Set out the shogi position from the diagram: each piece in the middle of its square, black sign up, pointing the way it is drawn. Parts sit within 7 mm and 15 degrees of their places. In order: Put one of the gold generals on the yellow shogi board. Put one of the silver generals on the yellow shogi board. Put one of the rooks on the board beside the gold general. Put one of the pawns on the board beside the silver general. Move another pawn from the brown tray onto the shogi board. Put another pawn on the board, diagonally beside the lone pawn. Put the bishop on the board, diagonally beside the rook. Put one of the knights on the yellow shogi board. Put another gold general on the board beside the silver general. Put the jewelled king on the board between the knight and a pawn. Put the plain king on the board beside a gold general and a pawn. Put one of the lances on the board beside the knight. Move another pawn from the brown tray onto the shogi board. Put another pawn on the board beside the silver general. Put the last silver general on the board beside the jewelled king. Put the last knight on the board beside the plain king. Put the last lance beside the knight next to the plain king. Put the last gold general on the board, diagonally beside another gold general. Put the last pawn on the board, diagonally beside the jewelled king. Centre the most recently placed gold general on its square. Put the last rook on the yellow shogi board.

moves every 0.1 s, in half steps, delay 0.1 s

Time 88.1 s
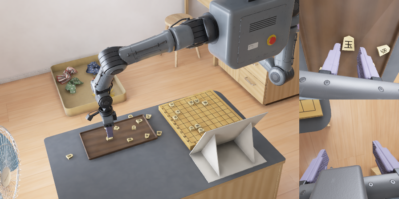C536 R584782722470595513459475588094e643763644 L428819613500600500473500596036e451690573

L500514500
L502526500
L502528500
L502524500
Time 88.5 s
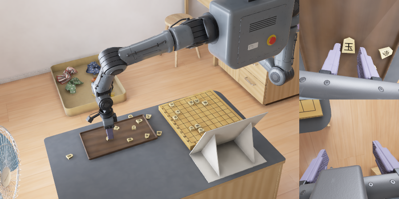C536 R584782722470595513459475588094e643763644 L428824613500600500473500596036e450693575

L500516500
L500508500498500500486
hold
L498500500500500500500
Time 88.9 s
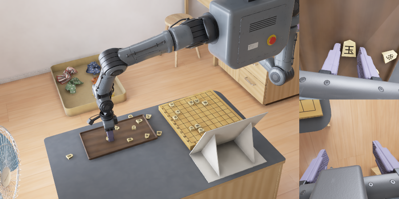C536 R584782722470595513459475587094e643763644 L428826613500600500473500596035e450694577

hold
L500500500
hold
L500498500500500500493
L500484500500500500504
L502468501500498500500
